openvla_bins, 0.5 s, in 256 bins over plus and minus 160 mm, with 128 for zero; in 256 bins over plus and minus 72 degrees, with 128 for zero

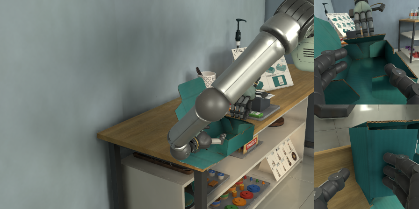R 375 55 1775, -30 95 -10, -57 -27 -78, 56, tips 0 -38 145, 23 36 146, 0 36 146, -23 34 147. L 237 112 1623, 65 -23 72, 74 38 -55, 62, tips 0 39 145, 23 -40 146, 0 -40 146, -23 -76 144. Base. Camera 1473, -4 -95 -32

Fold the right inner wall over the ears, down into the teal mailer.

128 128 128 128 128 128 111 128 128 128 128 128 128 128 128 128 128 130 127 130 129 126 128 128 128 141 128 128 128 128 128 128 128 128 128 128 128 128 128 128 128
